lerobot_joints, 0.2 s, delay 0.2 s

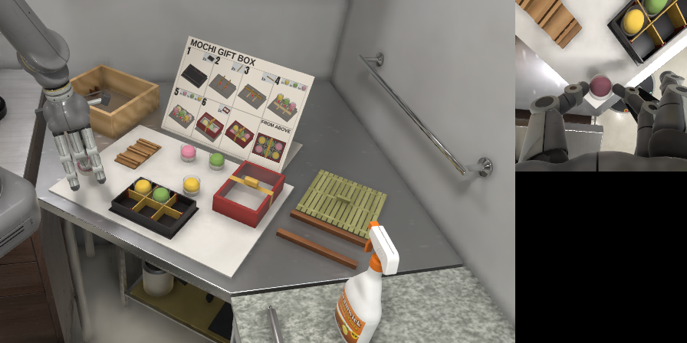R joints -63 23 -47 141 12 22 130, 411 63 112, 13 -16 -98, -69 -72 3, 40, tips 0 -33 176, 30 106 171, 0 30 178, -30 107 171. Torso joints 844. Camera -260 -666 845, 73 29 -62, 45 -88 12
{"j1.pos": -62.5, "j2.pos": 23.1, "j3.pos": -46.9, "j4.pos": 141.2, "j5.pos": 11.8, "j6.pos": 22.3, "j7.pos": 130.4, "grip.pos": 26, "thumb_x.pos": 0.0, "thumb_y.pos": -33.1, "thumb_z.pos": 175.7, "index_x.pos": 30.3, "index_y.pos": 105.6, "index_z.pos": 171.3, "middle_x.pos": 0.0, "middle_y.pos": 30.4, "middle_z.pos": 177.8, "ring_x.pos": -30.3, "ring_y.pos": 107.0, "ring_z.pos": 171.0, "t1.pos": 844.4}

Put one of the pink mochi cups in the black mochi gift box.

{"j1.pos": -51.6, "j2.pos": 22.3, "j3.pos": -51.6, "j4.pos": 140.8, "j5.pos": 17.2, "j6.pos": 22.6, "j7.pos": 109.9, "grip.pos": 17, "thumb_x.pos": 0.0, "thumb_y.pos": -25.6, "thumb_z.pos": 174.0, "index_x.pos": 30.3, "index_y.pos": 97.1, "index_z.pos": 175.3, "middle_x.pos": 0.0, "middle_y.pos": 19.0, "middle_z.pos": 175.1, "ring_x.pos": -30.3, "ring_y.pos": 108.3, "ring_z.pos": 170.4, "t1.pos": 844.6}
